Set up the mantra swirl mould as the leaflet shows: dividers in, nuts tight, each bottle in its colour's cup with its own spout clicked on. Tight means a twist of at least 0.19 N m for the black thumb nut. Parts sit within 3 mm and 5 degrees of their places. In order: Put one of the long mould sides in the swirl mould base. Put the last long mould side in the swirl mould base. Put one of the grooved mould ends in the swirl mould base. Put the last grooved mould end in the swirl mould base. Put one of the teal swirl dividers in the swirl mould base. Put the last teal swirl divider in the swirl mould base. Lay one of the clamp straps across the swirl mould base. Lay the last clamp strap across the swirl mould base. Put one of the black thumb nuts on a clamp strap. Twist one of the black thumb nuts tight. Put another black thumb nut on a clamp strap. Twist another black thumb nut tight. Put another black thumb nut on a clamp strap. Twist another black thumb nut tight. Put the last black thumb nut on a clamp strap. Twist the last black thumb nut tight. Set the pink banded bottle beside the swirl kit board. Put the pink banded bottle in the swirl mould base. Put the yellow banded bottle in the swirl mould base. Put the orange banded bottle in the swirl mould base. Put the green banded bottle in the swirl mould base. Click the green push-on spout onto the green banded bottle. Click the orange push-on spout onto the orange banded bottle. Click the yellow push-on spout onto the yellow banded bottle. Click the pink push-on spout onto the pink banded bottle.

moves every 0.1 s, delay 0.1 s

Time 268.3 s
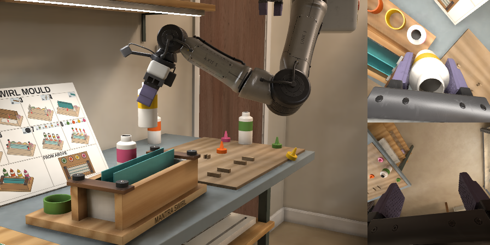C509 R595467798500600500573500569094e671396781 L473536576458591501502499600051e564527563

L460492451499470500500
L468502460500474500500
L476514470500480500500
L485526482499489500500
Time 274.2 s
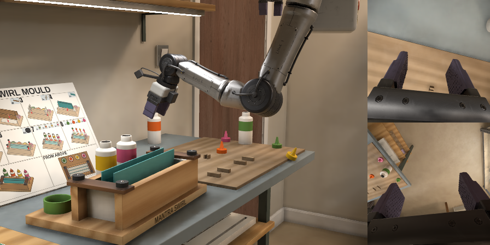C509 R595467798500600500573500569094e671396781 L475556655462591520546500589067e556536600

hold
R500498500 L500498499
R500492500e500492500 L500493500e500492500
R500487500e500486500 L499487500e500486500
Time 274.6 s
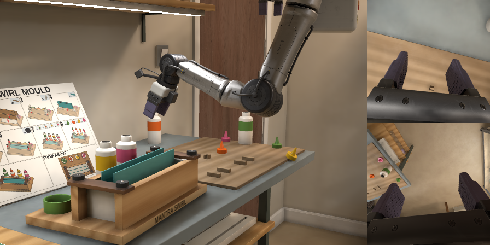C509 R595467798500600500573500569094e671396781 L475556655462591520546500589067e556536600

R500487500e500486501 L499487500e500485500
R500494500e500493501 L500494500
hold
hold
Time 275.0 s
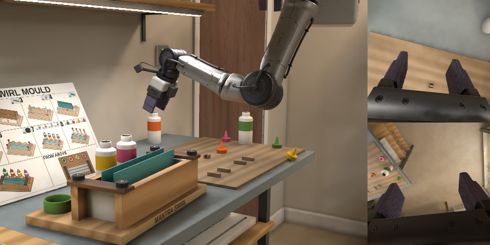C509 R595462798500600500573500569094e671391782 L474552655463591520546500589067e556531600

hold
L500499500
B500501500
B501505493
B504514479
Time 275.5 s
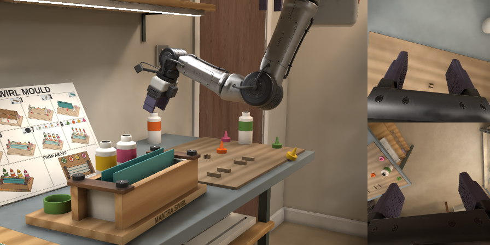C509 R595462797500600500573500569094e671391781 L474552655463591520546500589067e556531600

B507525462
B508535449
B508541439
B507544434
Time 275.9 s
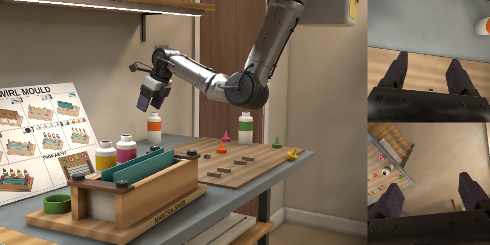C509 R606462789500600500581500559094e678391767 L468552663465591524557500582067e545531598

B505544435
B503540442
B500533453
B499522467
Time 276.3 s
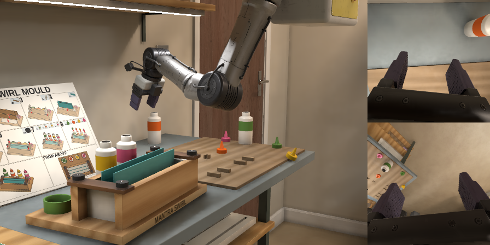C509 R622462771500600500590500543094e689391736 L463551673470591530571500570067e525531596

B499510484
hold
hold
hold
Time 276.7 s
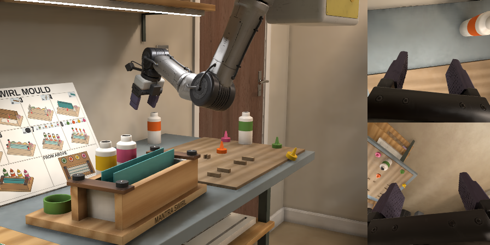C509 R626462767500600500592500539094e692391725 L463552676472591532574500567067e520531595

hold
hold
hold
L503494504
L506488509500500500508
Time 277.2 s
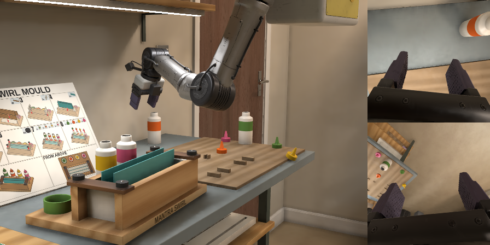C509 R626462767500600500592500539094e692391725 L463551676472591532574500567067e520531595

L513490520
L519497529
L525504537
L528509541
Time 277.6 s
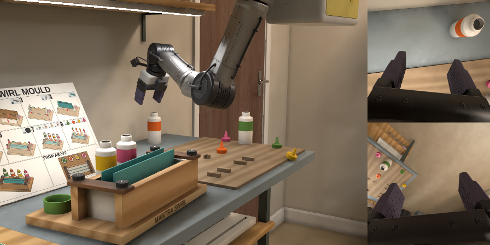C509 R626462767500600500592500539094e692391725 L469548684472591532574500567075e521531602

L528513541500500501500
L524516537
L515521524
L506524511500500500500
